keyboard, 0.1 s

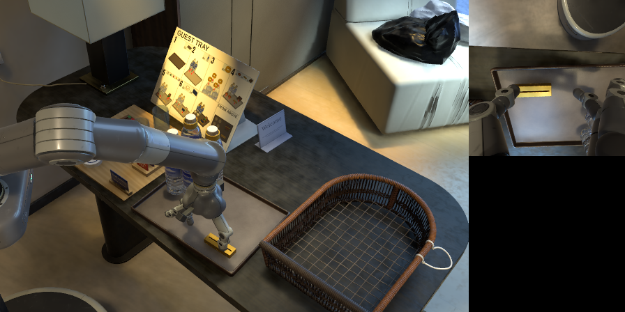R -57 1110 946, 0 100 1, -74 -1 68, 104, tips 0 -65 176, 30 119 162, 0 63 178, -30 122 160. Base. Camera 1934, 1 66 75, 100 -2 0

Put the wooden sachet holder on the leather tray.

> a27 r4 w4 e3 x2 index 0 -3 3 ring 0 2 -2
